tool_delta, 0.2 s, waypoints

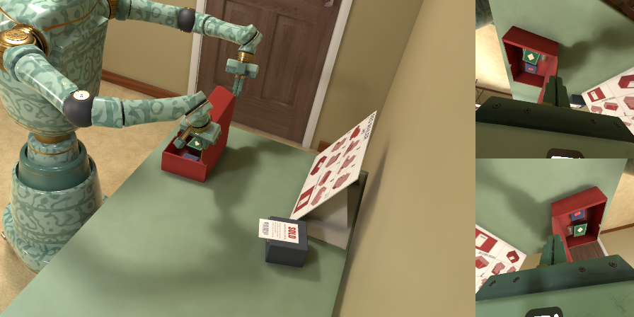R 29 881 1241, 18 88 45, -92 -2 40, 2. L 126 878 1557, -10 87 -49, 98 1 -19, 2. Base. Camera 1830, 9 59 80, 99 -15 0

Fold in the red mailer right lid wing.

R498515501515498527498 L497485501485500473498 B500500500
